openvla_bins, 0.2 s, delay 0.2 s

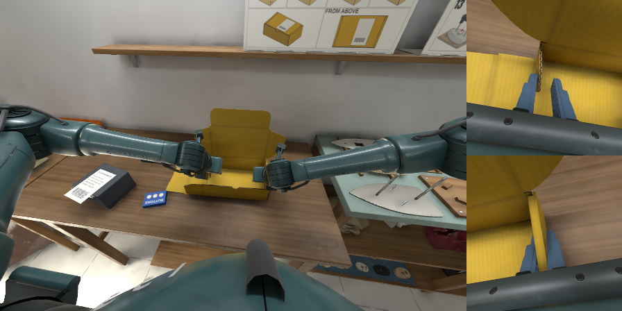R 121 78 580, 4 16 99, 100 6 -5, 9. L -81 47 567, 9 22 97, 99 11 -12, 22. Base. Head 8 42. Camera 473, 0 -74 -67

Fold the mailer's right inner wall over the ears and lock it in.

128 128 128 128 128 128 0 125 136 111 106 109 85 150 128 128 128 128 128
